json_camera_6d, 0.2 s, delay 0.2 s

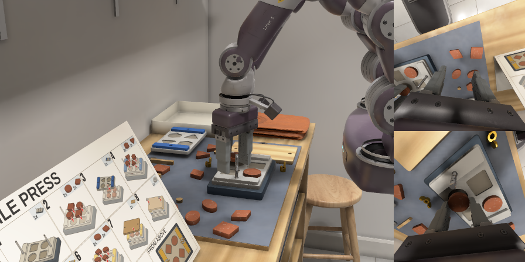R 102 59 1330, -7 97 23, 73 20 -65, 44. L 81 68 1071, 1 94 33, -71 24 -67, 58. Base. Camera 548, -1 -95 -31
{"right": {"position": [0.102, 0.059, 1.330], "rotation": [0.679, -0.125, 0.723, 0.731, 0.204, -0.651], "gripper": 0.044}, "left": {"position": [0.081, 0.068, 1.071], "rotation": [0.707, 0.230, -0.669, -0.707, 0.237, -0.666], "gripper": 0.058}, "base": [0.000, 0.000, 0.000]}

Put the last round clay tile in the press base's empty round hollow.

{"right": {"position": [0.101, 0.060, 1.330], "rotation": [0.680, -0.125, 0.723, 0.730, 0.204, -0.652], "gripper": 0.041}, "left": {"position": [0.061, 0.130, 1.029], "rotation": [0.817, 0.180, -0.548, -0.577, 0.260, -0.774], "gripper": 0.058}, "base": [0.000, 0.000, 0.000]}
